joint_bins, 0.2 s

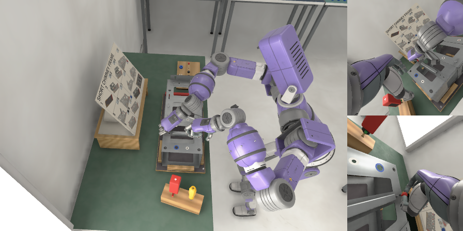R joints 122 16 -97 86 52 -58 31, 634 44 164, 33 -23 -92, 70 71 7, 2, tips 18 33 106, 19 57 107, 6 44 68, -10 41 60. L joints 136 59 -79 121 83 -81 47, 479 163 316, 2 0 -100, -96 29 -2, 60, tips 15 -9 124, 24 -84 125, 6 -84 125, -10 -40 66. Torso joints 404. Base. Camera 580 769 1211, 1 -62 -78, -100 -5 3

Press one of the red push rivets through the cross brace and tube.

127 127 126 128 122 128 129 0 128 128 128 128 128 128 128 128 128 128 128 128 128 128 128 128 128 128 128 160 128 128 128 128 128 128 128 128 128 128 128 128 128 128 128 128
